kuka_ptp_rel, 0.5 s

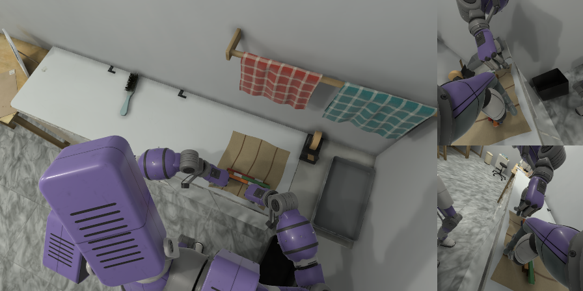R joints 27 50 -32 114 70 -64 -45, 344 -157 833, -1 -3 -100, 21 98 -3, 0, tips 9 46 121, 21 47 125, 6 44 72, -10 41 64. L joints 54 35 -67 110 57 -59 -20, 353 -4 833, 0 3 -100, -15 99 3, 0, tips 10 -55 113, 21 -28 112, 6 -44 69, -10 -41 61. Torso joints 484. Base. Camera 144 -190 1965, 30 21 -93, 39 -92 -8

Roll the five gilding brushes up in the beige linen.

R: PTP_REL {A1 -7.41, A2 4.27, A3 6.22, A4 3.77, A5 0.34, A6 7.75, A7 5.89}
R: GRIP(72.5)
R: SET_thumb({thumb_x 1.9, thumb_y -49.5, thumb_z -1.5})
R: SET_index({index_x -4.3, index_y 50.9, index_z -4.0})
R: SET_middle({middle_x 0.0, middle_y 0.0, middle_z 1.7})
R: SET_ring({ring_x 0.0, ring_y -0.1, ring_z 1.1})
L: PTP_REL {A1 -5.40, A2 4.36, A3 3.98, A4 6.83, A5 -8.00, A6 3.34, A7 10.93}
L: GRIP(75.1)
L: SET_thumb({thumb_x -2.2, thumb_y 72.3, thumb_z 10.0})
L: SET_index({index_x -5.8, index_y -76.2, index_z 10.8})
L: SET_middle({middle_x 0.0, middle_y 0.3, middle_z 4.9})
L: SET_ring({ring_x 0.0, ring_y 0.3, ring_z 4.3})
